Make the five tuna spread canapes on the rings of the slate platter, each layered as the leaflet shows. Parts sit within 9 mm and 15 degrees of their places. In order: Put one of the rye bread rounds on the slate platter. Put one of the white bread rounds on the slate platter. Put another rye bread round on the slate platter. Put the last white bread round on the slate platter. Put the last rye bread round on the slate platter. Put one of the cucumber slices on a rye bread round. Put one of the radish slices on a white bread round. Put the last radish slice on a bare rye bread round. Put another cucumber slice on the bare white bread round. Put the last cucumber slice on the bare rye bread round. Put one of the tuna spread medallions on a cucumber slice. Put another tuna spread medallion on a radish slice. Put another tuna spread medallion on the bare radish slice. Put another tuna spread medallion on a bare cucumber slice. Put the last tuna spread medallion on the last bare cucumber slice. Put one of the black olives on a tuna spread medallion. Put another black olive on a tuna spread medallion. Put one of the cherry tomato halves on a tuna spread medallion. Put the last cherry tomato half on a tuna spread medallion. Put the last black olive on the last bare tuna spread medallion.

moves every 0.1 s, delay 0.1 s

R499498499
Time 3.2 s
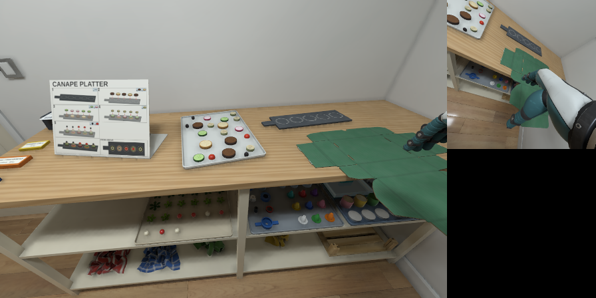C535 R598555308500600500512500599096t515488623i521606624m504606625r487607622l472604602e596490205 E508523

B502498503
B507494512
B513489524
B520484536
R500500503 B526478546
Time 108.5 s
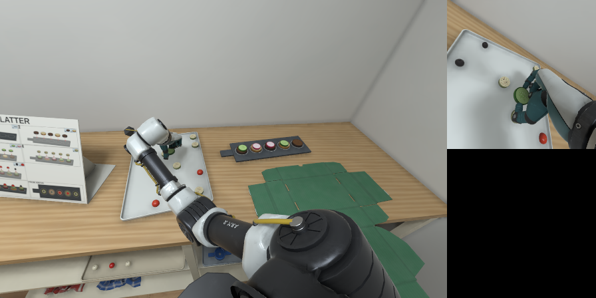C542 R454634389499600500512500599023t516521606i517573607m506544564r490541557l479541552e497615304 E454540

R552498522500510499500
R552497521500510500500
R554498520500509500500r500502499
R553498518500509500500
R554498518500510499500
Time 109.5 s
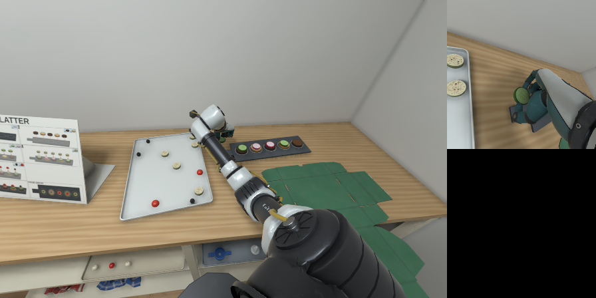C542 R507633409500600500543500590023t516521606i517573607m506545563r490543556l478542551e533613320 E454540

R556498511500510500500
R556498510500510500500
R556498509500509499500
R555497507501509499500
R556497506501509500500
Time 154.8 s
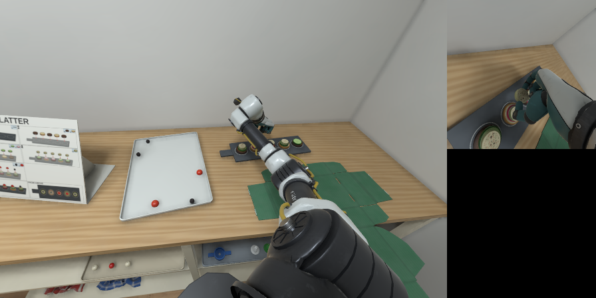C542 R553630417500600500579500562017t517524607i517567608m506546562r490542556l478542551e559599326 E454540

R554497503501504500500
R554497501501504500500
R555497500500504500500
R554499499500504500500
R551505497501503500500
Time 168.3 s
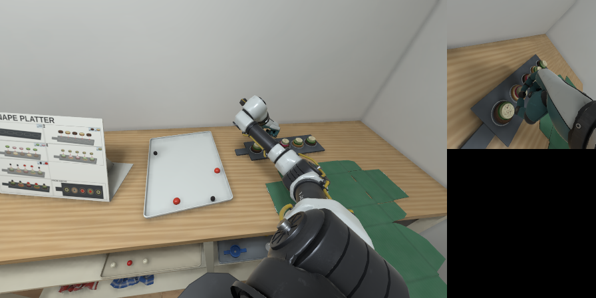C542 R554630410500600500583500556005t517532606i518560608m506544566r490542559l479541554e568598323 E454540

R485511490500490500500i501495498m500501498r500501498l500501498
R492514494499494501500t500501499i500497498
R496513497i500498499m500500501r500500501l500499501
R499509499m500499503r500499502
R500504499l501499502
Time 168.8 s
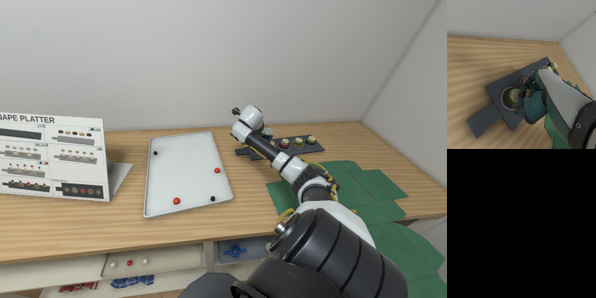C542 R548636407500600499575501566006t517532606i518561607m506545564r490542557l478541552e570600320 E454540

Rr500500502
hold
hold
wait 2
R499498500
hold
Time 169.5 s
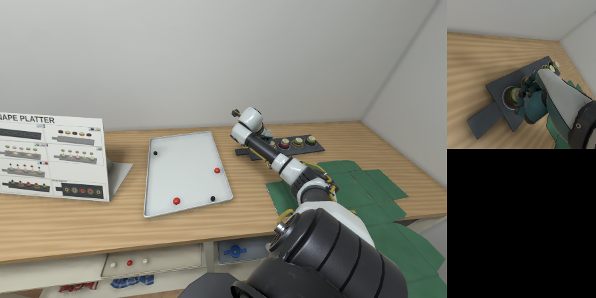C542 R548637407500600499575501566005t517532606i518561607m506544567r490542560l479540554e570601320 E454540

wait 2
Ri500498499
R500499499t500499500i500499500
Rt500498500i500502500
R500497499t500495501i500504500
R500489498t499489500i499511500m500500502r500499502l500500501
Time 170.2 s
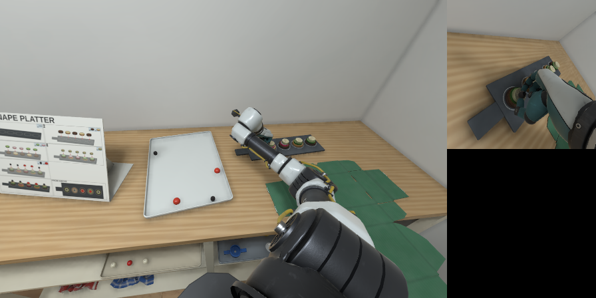C542 R548637407500600499575501566009t517530606i518563608m506544567r490542560l479540554e569601320 E454540

R498480498501499499500t499489501i498511500m500499505r500498503l500499503
R486474497501495500500t500493500i499508500m500500505r500499504l500499504
R472473496500491500500t500498500m500500505r500499503l500499504
R458480495500486500500r500500502l500500502
R448490495500483500500m500500502r500500502l500500502
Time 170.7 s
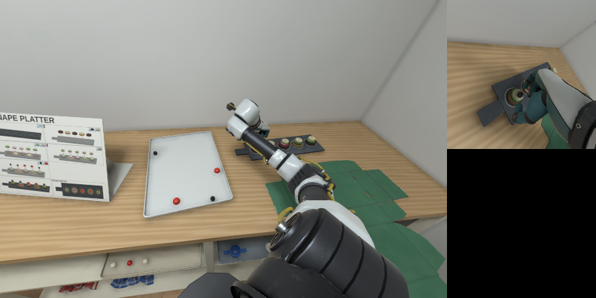C542 R538627406500600500566500575024t516520607i517574608m506544573r490540564l478539558e565602322 E454540

R445496494500481500500
R444498494500481500500
R445499494500481500500
R445499494500481500500
R445498494500481500500
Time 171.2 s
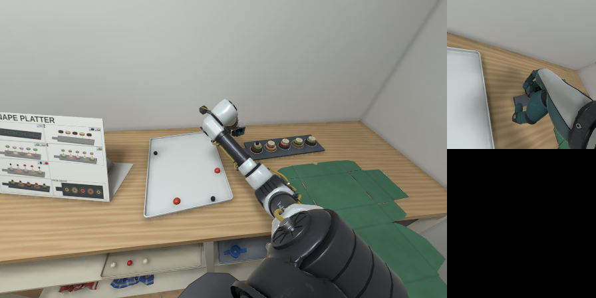C542 R509626403500600500537500593024t516520607i517574608m506544574r490540566l478539560e541613319 E454540

R446498494500482500500
R446498493501481501500
R446499493501481501500
R446499494500482500500
R446498494500482500500
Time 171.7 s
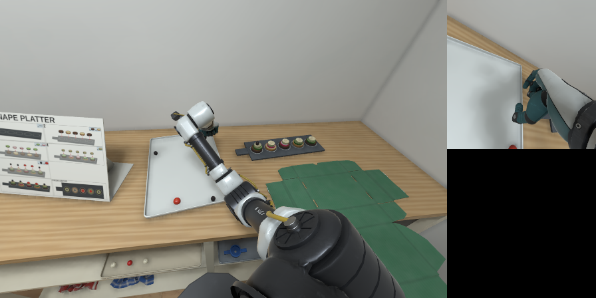C542 R484626400500600500507500600024t516520607i517574608m506544574r490540566l478539560e523616316 E454540

R445498493501481501500
R446498493501481501500
R446498494500481500500
R446498494500482500500
R446502493500482501500
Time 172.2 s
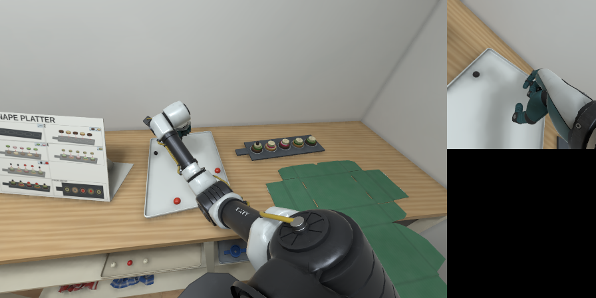C542 R456626397501600499473501596024t516520607i517574608m506544574r490540566l478539560e503611313 E454540

R447507493501482501500
R453515494501484501500
R459522495500486501500
R474524496500491501500
R487520498501495501500
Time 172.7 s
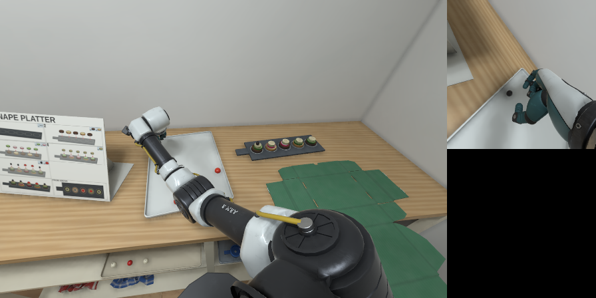C542 R430635394500600499446501584024t516520607i517574608m506544574r490540566l478539560e489603310 E454540

R497512498
hold
hold
R500498499
hold
hold
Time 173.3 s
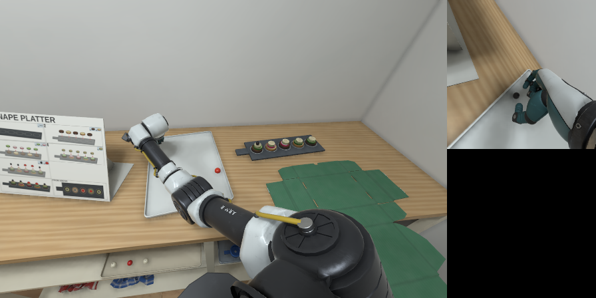C542 R429639394500600500445500583024t516520607i517574608m506544574r490540566l478539560e489603310 E454540

R499507500500499500500t501505500i500495500
R499515501500498500500
R499518502500498500500i501495500
R499515502500498500500t500502500i500495500
R499510500t500502500i500495500
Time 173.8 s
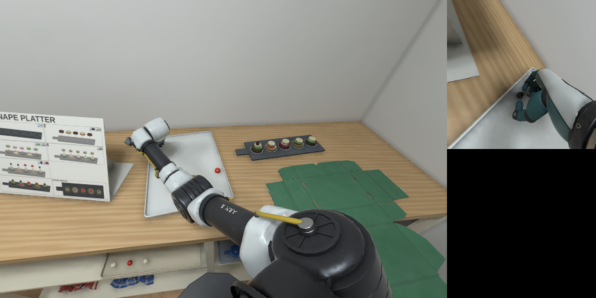C542 R429646395500600500442500582016t517525607i517568608m506544574r490540566l478539560e489602311 E454540

R500505499i500495500
R500501498t501503500i501495500
Rt501503500i501495500
Rt500504500i500495500
Rt500504500i500495500
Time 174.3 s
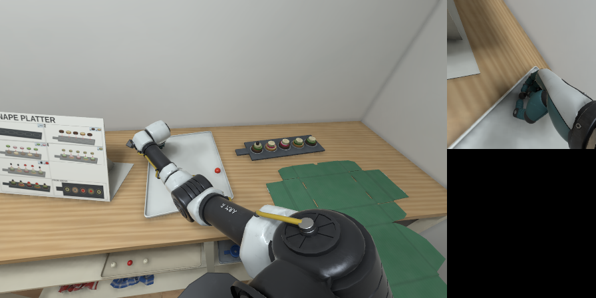C542 R428648396500600500442500582008t518529607i518560608m506544574r490540566l478539560e489602311 E454540

Rt500501500i499500500
Rt500501499i500498499l501500499
Rt501503498i501496498m500500497r500500497l501500497
Rt501504498i501495498
Rt500505498i501494498m500500497r500500497
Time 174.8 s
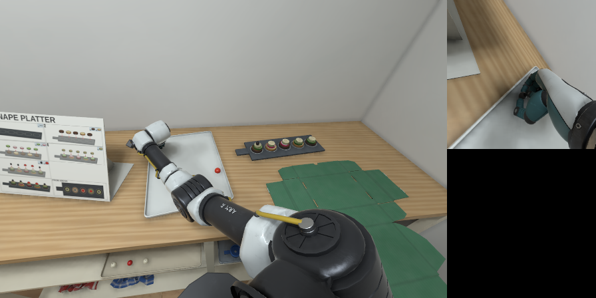C542 R428648396500600500442500582005t518531606i518559607m506544572r490540564l479539557e489602311 E454540

R500497498m500500497r500500497l500500498
R501489498m500500497l500500498
R502479499m500500497r500500497l501501498
R511467501500499500500m500500497r500500497l501501498
R522459503500498500500
